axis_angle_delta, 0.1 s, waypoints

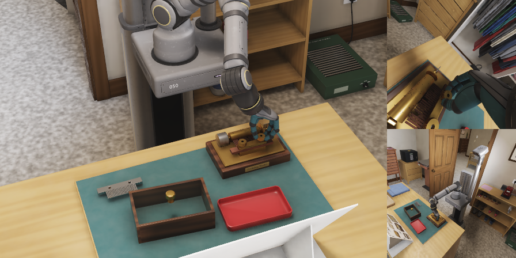R 521 92 95, 0 -16 -99, 9 98 -16, 15, tips 13 26 104, 20 55 105, 5 53 105. Base. Camera 1693 -472 1221, -73 23 -65, 33 94 -3

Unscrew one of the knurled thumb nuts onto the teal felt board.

position: -0.1 0.0 -0.1; rotation: 0.00 0.01 1.00 47.8; gripper: 0.0; thumb: -0.1 1.2 -0.3; index: -0.2 -0.8 -0.2; middle: 0.0 -0.7 -0.3
base: 0.0 0.0 0.0
